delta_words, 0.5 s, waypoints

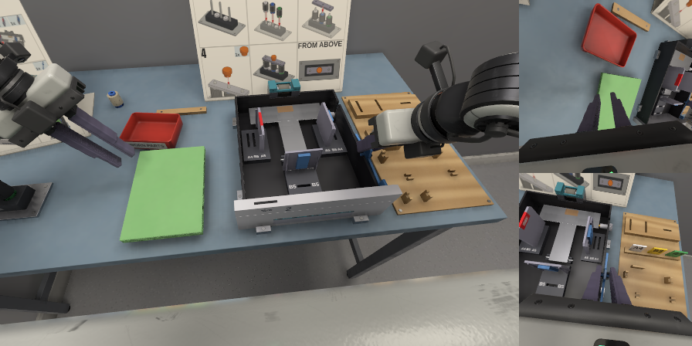R 232 370 320, -6 87 49, 99 0 11, 20. L -277 362 288, 42 90 5, 81 -40 44, 24. Base. Head -6 56. Camera 446, 0 83 56, 100 0 0

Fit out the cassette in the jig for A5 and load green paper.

R right 20 up 35 away 12 tipaway 1 open 34 L right 0 B500500500
